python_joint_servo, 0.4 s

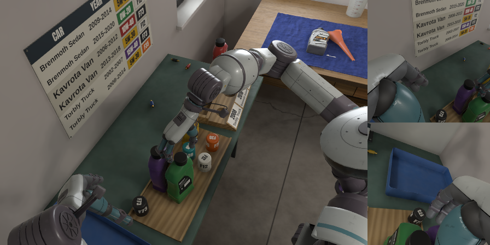R joints 136 23 -74 104 -86 71 -164, 647 160 283, 1 0 -100, 37 93 0, 72, tips 21 12 153, 30 104 155, 6 105 154. L joints 134 74 -49 87 -66 100 -156, 618 476 467, -19 -48 -86, -97 24 8, 119, tips 21 14 152, 30 -130 154, 6 -130 154. Torso joints 278. Camera 250 640 1132, 41 -52 -75, -82 -58 -4
right.servo_j([2.370, 0.406, -1.291, 1.814, -1.506, 1.243, -2.870])
right.gripper.move(0.072)
right.move_thumb(0.021, 0.012, 0.153)
right.move_index(0.030, 0.104, 0.155)
right.move_middle(0.006, 0.105, 0.154)
left.servo_j([2.337, 1.286, -0.864, 1.515, -1.150, 1.752, -2.716])
left.gripper.move(0.119)
left.move_thumb(0.021, 0.014, 0.152)
left.move_index(0.030, -0.130, 0.154)
left.move_middle(0.006, -0.130, 0.154)
torso.move(0.278)

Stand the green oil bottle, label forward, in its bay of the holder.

right.servo_j([2.356, 0.403, -1.289, 1.813, -1.513, 1.242, -2.875])
right.gripper.move(0.073)
right.move_thumb(0.021, 0.011, 0.153)
left.servo_j([2.321, 1.288, -0.856, 1.518, -1.151, 1.749, -2.718])
torso.move(0.281)
